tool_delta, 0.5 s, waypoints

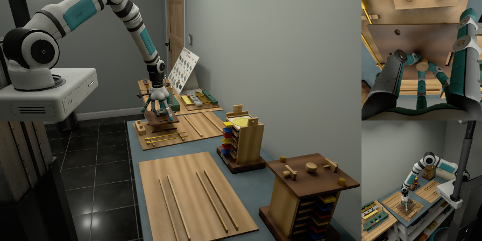R -110 552 1225, 6 100 2, 61 -5 79, 21, tips 0 -18 146, 100 -32 140, 11 16 146, -11 15 146, -100 -32 140. Base. Camera 647, 0 44 90, 100 1 0

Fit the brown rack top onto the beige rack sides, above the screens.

R347501377500500501485t500526482i500500500m487481486r514480485l500500500 B500500500
